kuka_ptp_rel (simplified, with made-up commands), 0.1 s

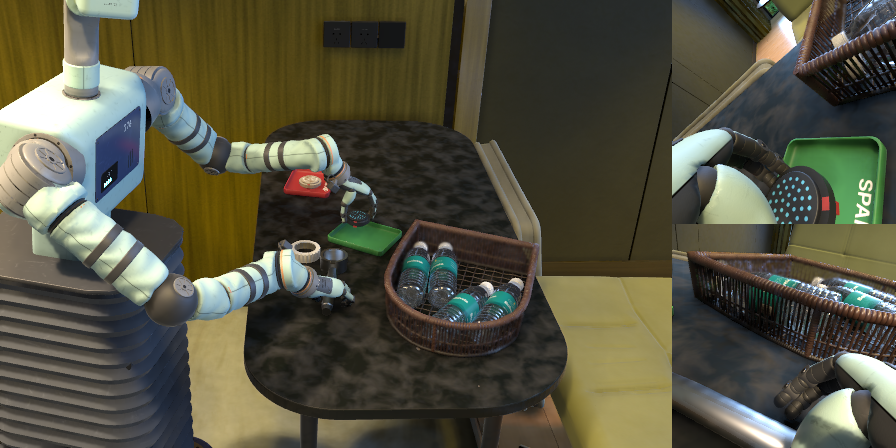R joints 57 13 -70 73 34 -42 97, 493 144 17, -11 56 -82, 98 19 0, 43, tips 13 11 104, 18 67 105, 3 67 105. L joints 16 41 -1 103 45 -100 79, 490 428 73, 0 0 -100, -80 -60 0, 55, tips 13 -5 105, 18 -73 105, 3 -73 105. Torso joints 245. Base. Camera 837 -1365 1041, -19 86 -48, 97 23 3

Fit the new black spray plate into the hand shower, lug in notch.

R: GRIP(44.3)
L: PTP_REL {A1 0.67, A2 -2.79, A3 -0.67, A4 2.59, A5 -0.59, A6 -5.70, A7 4.29}
L: GRIP(40.6)
